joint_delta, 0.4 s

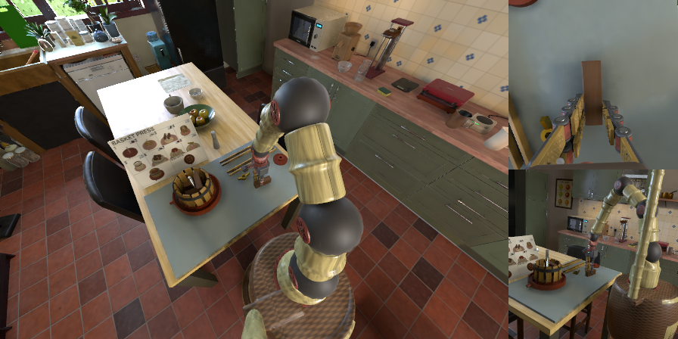R joints 3 17 31 106 0 26 81, 512 -25 65, 0 0 -100, -99 -12 0, 27. Torso joints 356. Base. Camera 46 168 911, 53 -19 -82, -33 -94 0

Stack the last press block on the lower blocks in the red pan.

R499489494504499513499473 B500500500
